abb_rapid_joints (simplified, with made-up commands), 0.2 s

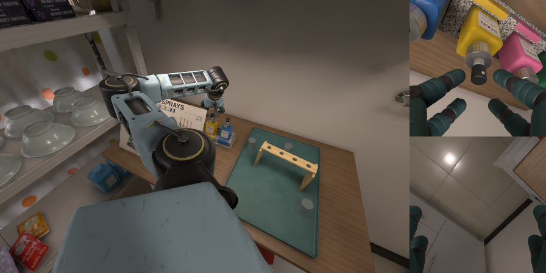R joints 123 31 -108 71 -63 99 128, 536 -188 354, 0 0 -100, 0 100 0, 112, tips 19 -66 131, 19 66 131, -19 66 131, -19 -66 131. L joints 89 124 -94 109 -115 75 162, 238 681 156, 5 42 -90, -99 12 0, 28, tips 19 23 131, 19 -20 131, -19 -21 131, -19 20 131. Torso joints 717. Base. Head 77 45. Camera 70 82 600, 15 69 -70, 98 -22 0
T_ROB_R: MoveAbsJ [123.4,30.6,-108.4,70.8,-63.1,99.0,127.7], v10, fine, tool0;
T_ROB_R: g_MoveTo 111.7;
T_ROB_R: Set_thumb [18.6,-65.9,131.1];
T_ROB_R: Set_index [18.6,65.7,131.2];
T_ROB_R: Set_middle [-18.6,65.7,131.2];
T_ROB_R: Set_ring [-18.6,-65.7,131.2];
T_ROB_L: MoveAbsJ [88.6,124.1,-94.4,108.9,-115.2,75.4,162.1], v10, fine, tool0;
T_ROB_L: g_MoveTo 27.7;
T_ROB_L: Set_thumb [18.6,23.4,130.8];
T_ROB_L: Set_index [18.6,-20.5,130.8];
T_ROB_L: Set_middle [-18.6,-20.6,131.1];
T_ROB_L: Set_ring [-18.6,19.9,131.1];
Set_torso [717.2];
Set_base [0.0,0.0,0.0];
Set_head [77.5,44.7];

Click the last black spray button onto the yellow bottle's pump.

T_ROB_R: Set_thumb [18.6,-65.8,131.2];
T_ROB_L: MoveAbsJ [88.6,124.3,-93.6,108.9,-114.9,76.1,161.6], v20, fine, tool0;
T_ROB_L: g_MoveTo 25.1;
T_ROB_L: Set_thumb [18.7,20.3,130.5];
T_ROB_L: Set_index [18.6,-20.9,130.8];
T_ROB_L: Set_middle [-18.6,-21.7,131.2];
T_ROB_L: Set_ring [-18.6,21.4,131.2];
Set_base [-0.1,0.0,0.0];
